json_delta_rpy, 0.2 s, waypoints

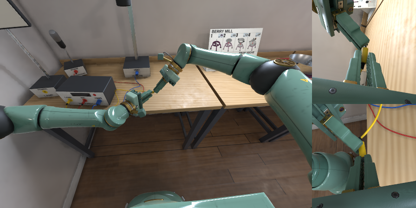R 565 -47 130, -21 64 -73, 98 16 -14, 4. L 547 -9 122, 71 -69 -10, -14 0 -99, 11. Base. Head -5 48. Camera 158 -7 478, 67 -6 -74, -9 -100 0

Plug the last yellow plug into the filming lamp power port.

{"right": {"position": {"x": -0.2, "y": 0.9, "z": -0.7}, "rotation": {"roll": -0.1, "pitch": -0.1, "yaw": 0.0}, "grip": 0.32}, "left": {"position": {"x": -0.8, "y": -0.2, "z": 0.3}, "rotation": {"roll": 0.0, "pitch": -0.1, "yaw": -0.4}, "grip": 0.00}}
